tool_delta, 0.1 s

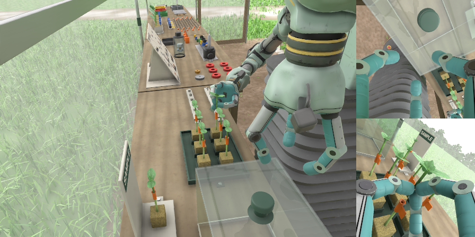R 98 391 681, -50 -1 -87, -86 -4 50, 2, tips 0 -11 132, 7 4 132, -6 4 132. L 153 250 275, 0 100 0, -100 0 -9, 54, tips 0 35 147, 30 -18 147, -31 -17 147. Base. Camera 539, -4 54 84, 100 7 0

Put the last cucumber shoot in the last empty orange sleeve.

R490498499500500500498t500502499i497498498m503498498 L500500500500500500501t500500500i500500500m500500500 B500500500
